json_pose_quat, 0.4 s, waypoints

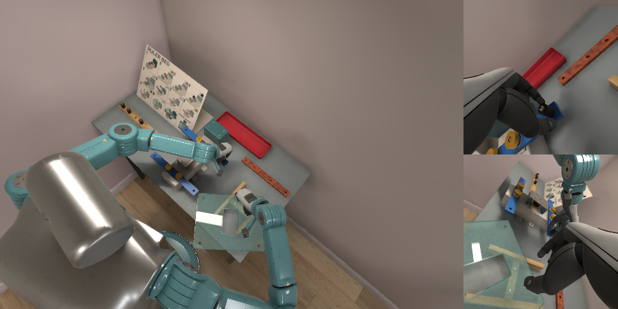R 384 -268 172, 0 0 -100, 54 84 0, 25, tips 15 19 124, 15 75 126, 6 43 74. L 546 -96 96, 0 0 -100, -98 21 0, 18, tips 15 -25 124, 15 -70 125, 7 -44 69. Base. Camera 109 -297 1120, 42 16 -90, 48 -87 7
{"right": {"position": [0.384, -0.268, 0.172], "rotation": [0.001, -0.279, -0.960, 0.001], "gripper": 0.025, "thumb": [0.015, 0.019, 0.124], "index": [0.015, 0.075, 0.126], "middle": [0.006, 0.043, 0.074]}, "left": {"position": [0.546, -0.096, 0.096], "rotation": [0.001, 0.628, -0.779, -0.002], "gripper": 0.018, "thumb": [0.015, -0.025, 0.124], "index": [0.015, -0.070, 0.125], "middle": [0.007, -0.044, 0.069]}, "base": [0.000, 0.000, 0.000]}

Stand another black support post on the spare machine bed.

{"right": {"position": [0.384, -0.269, 0.172], "rotation": [0.004, -0.277, -0.961, -0.002], "thumb": [0.014, 0.018, 0.124], "middle": [0.006, 0.044, 0.073]}, "left": {"position": [0.546, -0.085, 0.126], "rotation": [0.002, 0.630, -0.777, -0.001], "thumb": [0.015, -0.024, 0.124], "middle": [0.007, -0.044, 0.072]}}
